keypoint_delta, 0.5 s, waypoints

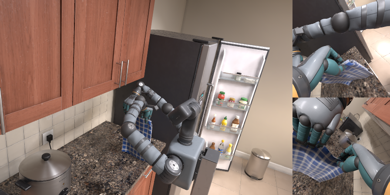R -24 648 1360, -7 99 -12, -46 -14 -88, 0, tips 17 38 123, 22 53 125, 6 48 126, -13 47 122, -28 49 109. L 99 647 1299, 6 99 12, -44 14 -89, 0, tips 14 -32 124, 21 -47 125, 5 -48 125, -13 -48 122, -28 -49 110. Camera 1886, 5 35 94, 99 -14 0

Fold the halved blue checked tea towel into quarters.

R469551436501501500501501500t503535481i497480490m499488493r500500500l500500500 L468551436501501500501501500t506460480i497522489m500511494r500501499l500499500
